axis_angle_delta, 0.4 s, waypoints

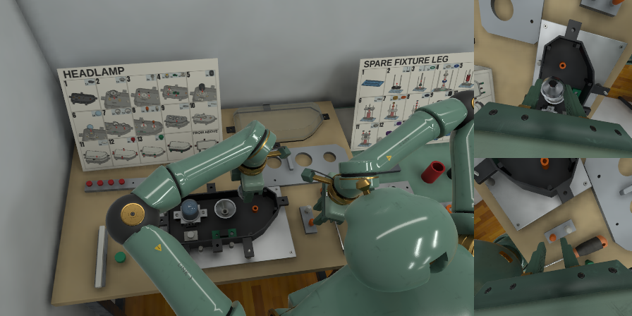R 372 -59 84, 10 15 -98, 86 -51 1, 30. L 492 94 104, 2 2 -100, -97 23 -1, 42. Base. Camera 89 314 902, 52 -24 -82, -37 -93 4

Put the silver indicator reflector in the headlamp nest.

right position: 0.0 0.0 0.0
left position: -2.3 -2.3 -2.9; rotation: -0.55 0.84 -0.02 0.5; gripper: 3.2
